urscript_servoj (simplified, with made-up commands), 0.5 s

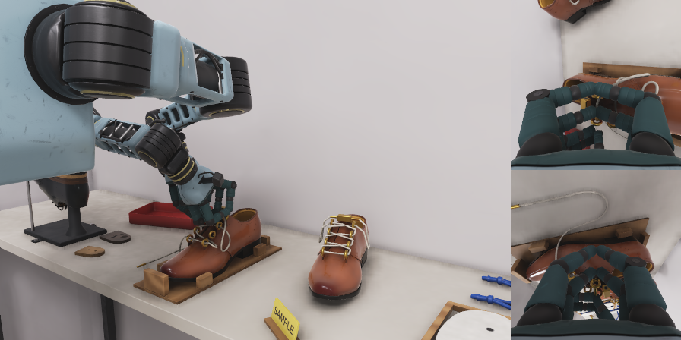R joints 82 -8 -103 66 -104 91 -95, 468 43 114, 13 -30 -95, 98 -11 17, 0, tips 19 -6 132, 19 8 132, -19 7 131, -19 -7 131. L joints 65 18 -96 110 21 -78 98, 459 -56 124, 63 -21 -74, -77 -4 -64, 0, tips 19 4 110, 19 -6 111, -19 -5 110, -19 6 110. Torso joints 772. Base. Camera -231 -683 396, 77 61 -18, 62 -79 -2
right: servoj([1.4339, -0.1387, -1.7919, 1.1575, -1.8215, 1.5919, -1.6608])
right: rq_move(255)
right: set_thumb([0.019, -0.006, 0.132])
right: set_index([0.019, 0.008, 0.132])
right: set_middle([-0.019, 0.007, 0.131])
right: set_ring([-0.019, -0.007, 0.131])
left: servoj([1.1301, 0.3087, -1.6675, 1.9139, 0.3701, -1.3605, 1.7102])
left: rq_move(255)
left: set_thumb([0.019, 0.004, 0.110])
left: set_index([0.019, -0.006, 0.111])
left: set_middle([-0.019, -0.005, 0.110])
left: set_ring([-0.019, 0.006, 0.110])
set_torso([0.772])
set_base([0.000, 0.000, 0.0000])

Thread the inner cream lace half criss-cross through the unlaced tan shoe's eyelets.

right: servoj([1.4318, -0.1320, -1.7946, 1.1665, -1.8230, 1.5897, -1.6567])
right: set_thumb([0.019, -0.001, 0.130])
right: set_index([0.019, 0.001, 0.129])
right: set_middle([-0.019, 0.001, 0.129])
right: set_ring([-0.019, 0.000, 0.129])
left: servoj([1.1262, 0.3647, -1.6843, 1.9452, 0.3530, -1.3341, 1.7144])
left: set_thumb([0.019, -0.005, 0.103])
left: set_index([0.019, 0.008, 0.099])
left: set_middle([-0.019, 0.008, 0.099])
left: set_ring([-0.019, -0.007, 0.100])
set_base([0.000, 0.000, -0.0004])
